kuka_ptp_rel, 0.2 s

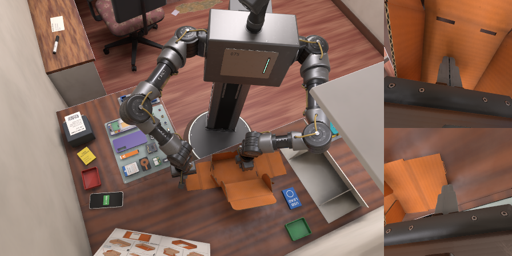R joints 92 29 -124 97 -53 0 -37, 513 -230 30, 0 8 -100, 24 -97 -8, 0. L joints 84 4 -113 99 -67 -10 109, 431 43 12, 1 0 -100, 97 25 1, 0. Torso joints 791. Base. Camera 936 -208 1352, -46 0 -89, -7 100 3

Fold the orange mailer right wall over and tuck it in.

R: PTP_REL {A1 0.00, A2 -0.71, A3 -0.34, A4 -1.41, A5 -2.41, A6 -0.37, A7 -0.35}
L: PTP_REL {A1 0.17, A2 0.02, A3 0.10, A4 0.21, A5 -0.13, A6 0.10, A7 0.18}
L: GRIP(5.0)
SET_torso({t1 -1.6})
